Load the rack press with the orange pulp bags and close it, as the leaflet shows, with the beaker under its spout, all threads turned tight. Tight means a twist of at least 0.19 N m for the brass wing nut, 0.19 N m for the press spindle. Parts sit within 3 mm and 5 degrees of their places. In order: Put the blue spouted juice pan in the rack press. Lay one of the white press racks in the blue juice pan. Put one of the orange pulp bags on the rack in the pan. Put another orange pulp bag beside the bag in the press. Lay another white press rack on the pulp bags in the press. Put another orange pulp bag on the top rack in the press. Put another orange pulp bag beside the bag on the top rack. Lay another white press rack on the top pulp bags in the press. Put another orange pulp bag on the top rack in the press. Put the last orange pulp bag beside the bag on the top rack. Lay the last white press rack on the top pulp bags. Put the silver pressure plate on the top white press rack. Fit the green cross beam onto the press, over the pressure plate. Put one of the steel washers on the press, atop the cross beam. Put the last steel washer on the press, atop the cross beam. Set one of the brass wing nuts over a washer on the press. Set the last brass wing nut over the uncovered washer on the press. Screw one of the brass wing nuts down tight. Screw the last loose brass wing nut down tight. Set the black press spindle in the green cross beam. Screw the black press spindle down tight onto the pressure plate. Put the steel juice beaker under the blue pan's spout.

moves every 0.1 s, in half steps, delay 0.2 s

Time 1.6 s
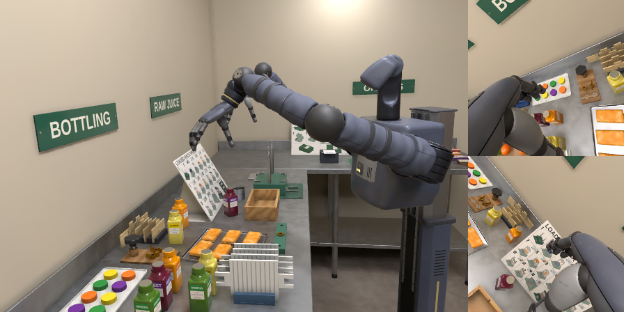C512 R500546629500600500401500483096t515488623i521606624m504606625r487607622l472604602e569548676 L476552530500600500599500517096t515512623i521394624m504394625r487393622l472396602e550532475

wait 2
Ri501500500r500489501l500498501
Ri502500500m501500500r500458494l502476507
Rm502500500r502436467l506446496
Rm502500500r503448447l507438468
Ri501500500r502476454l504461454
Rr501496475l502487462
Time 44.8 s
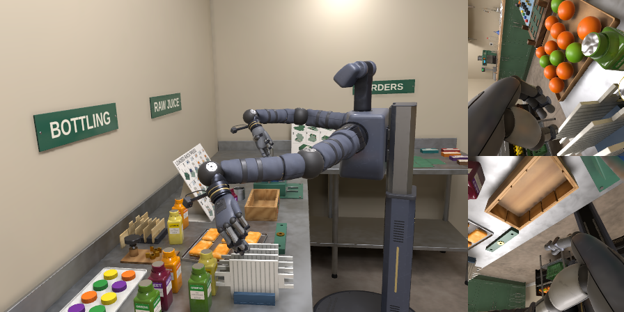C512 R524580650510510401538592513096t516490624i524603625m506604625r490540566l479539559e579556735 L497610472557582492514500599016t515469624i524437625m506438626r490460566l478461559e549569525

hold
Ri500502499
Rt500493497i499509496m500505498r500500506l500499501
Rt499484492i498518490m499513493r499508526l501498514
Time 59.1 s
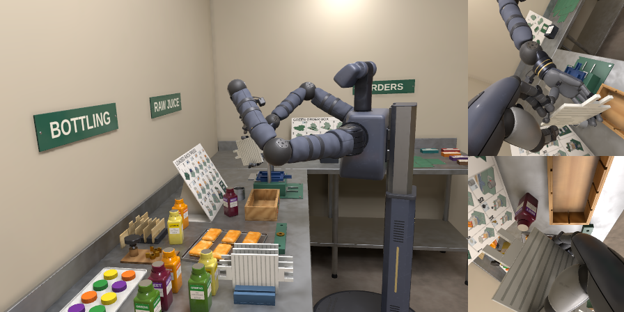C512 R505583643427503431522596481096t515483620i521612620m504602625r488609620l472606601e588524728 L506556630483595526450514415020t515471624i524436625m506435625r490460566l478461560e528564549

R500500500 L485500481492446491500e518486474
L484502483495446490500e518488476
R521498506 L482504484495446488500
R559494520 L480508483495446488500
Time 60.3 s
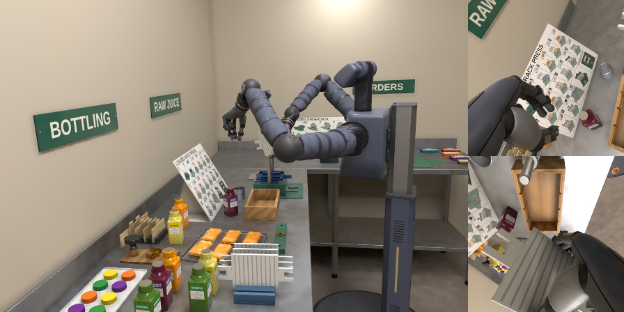C512 R532576659430504429523596484096t515482620i521612620m504602625r488608620l472606601e611514744 L494562618496600500565502424020t515471624i524436625m506435625r490460566l478461560e535559539

R494494513520462489500t497509502i501493503m500493502l499500500
R495494509520462489500 L501500498500500500500
R497494510519464491500
R497496510521462492500
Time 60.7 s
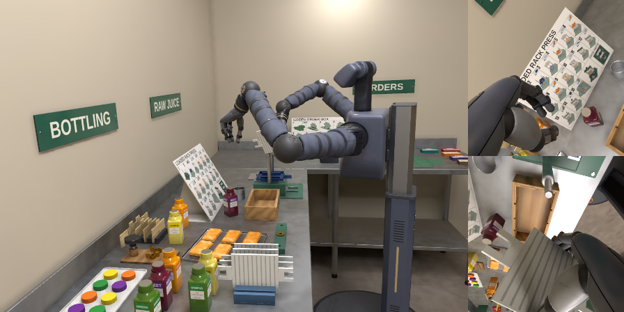C512 R532575663454522414532594507096t515482620i522612620m504602626r488608620l472606601e609523749 L492564616500600500575500434020t515471624i524436625m506435625r490460566l478461560e535560538

R497496510522462490500e459514477
R496496507520464489500e458516475
R496496507520464496500e460518475
R498496506520464502500e468512476
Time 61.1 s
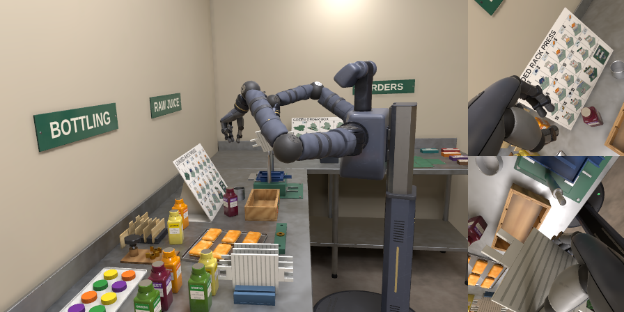C512 R533575665477536410533590528096t515482620i522612620m504602626r488608620l472606601e603525746 L492563617500600500575500434020t515471624i524436625m506435625r490460566l478461560e535560538

R499498504515474505500
R499498502507488504500i500493503r501496502
hold
R502498501500500500500
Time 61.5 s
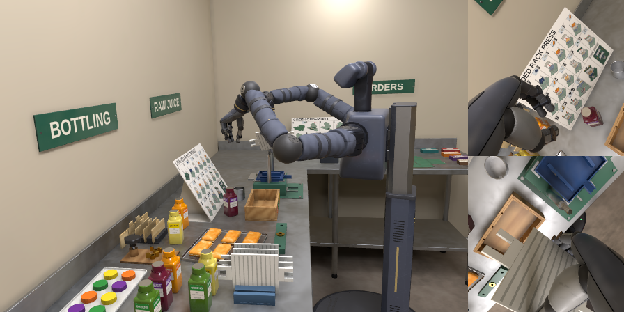C512 R533575666497547412525586545096t515482620i522612620m504602626r488608620l472606601e596527741 L492563617500600500575500434020t515471624i524436625m506435625r490460566l478461560e535560539

Ri500492503r500493502
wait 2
R501500498
R501500496 L502500499
L503500497
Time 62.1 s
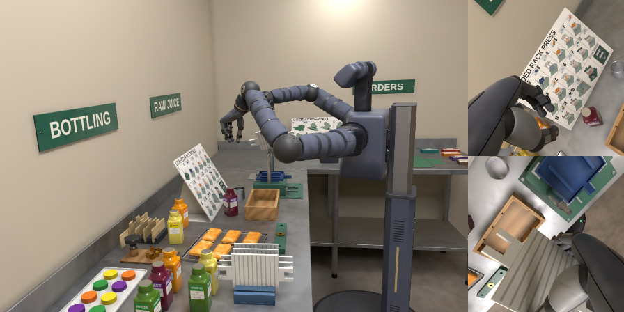C512 R533575666497548412524586546096t515482620i522612620m504602626r488608621l472606601e595527741 L492563617500600500575500434020t515471624i524436625m506435625r490460566l478461560e535560539

hold
hold
hold
R499498502508486509500
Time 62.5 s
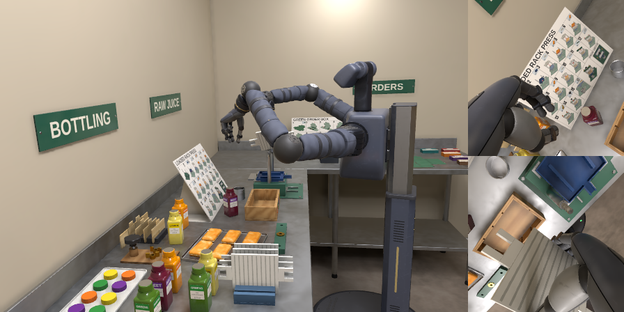C512 R533575666497548412524586546096t515482620i522612620m504602626r488608621l472606601e595527741 L493563616500600500575500434020t515471624i524436625m506435625r490460566l479461560e536560538

R499496504516470515500
R497496503519464518500
R498496501518466518500
R499496502518466518500
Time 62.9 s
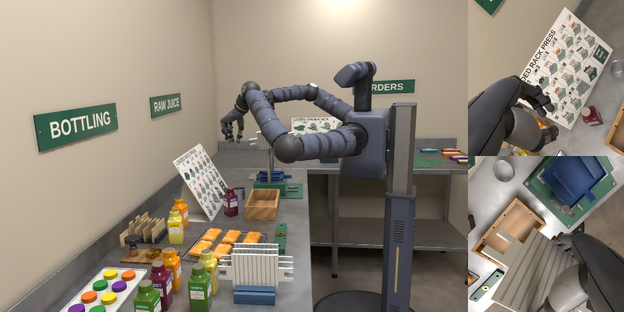C512 R533575666506554416511583554096t515482620i522612620m504602626r488608621l472606601e594525738 L493563616500600500575500434020t515471624i524436625m506435625r490460566l479461560e536560538

R499496504518466518500
R499496502519464518500e500480481
R500496500519464518500
R500498500518466518500
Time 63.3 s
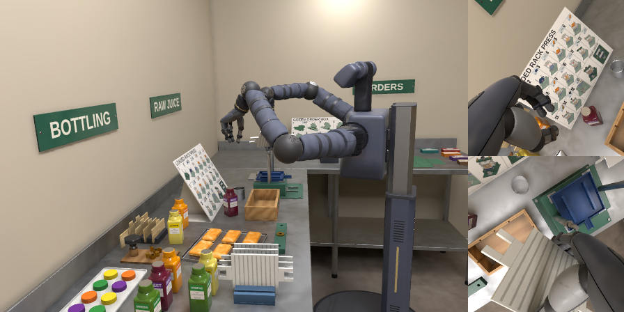C512 R533575667518566427485575564096t515482620i522612620m504602626r488608621l472606601e593522734 L493563616500600500575500434020t515471624i524436625m506435625r490460566l478461560e536560538

R502498501518466518500
R501496502518466518500
R501496502518466518500
R500496500519466518500t495509502r501494502l500501499
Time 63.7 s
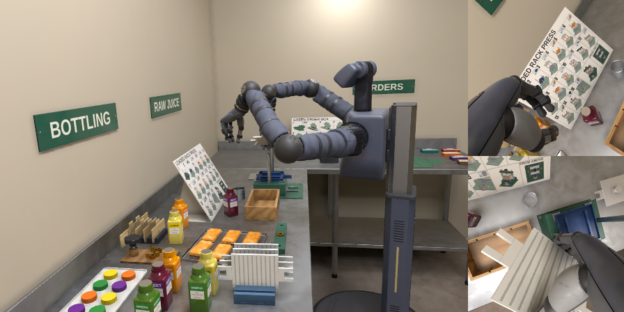C512 R533575668525578443458562566096t515482620i522612620m504602626r488608621l472606601e593520732 L492564616500600500575500434020t515471624i524436625m506435625r490460566l478461560e536560538

R502496501519466518500e509482490
R502496501518466518500
R502498501518464518500
R502498501518464518500
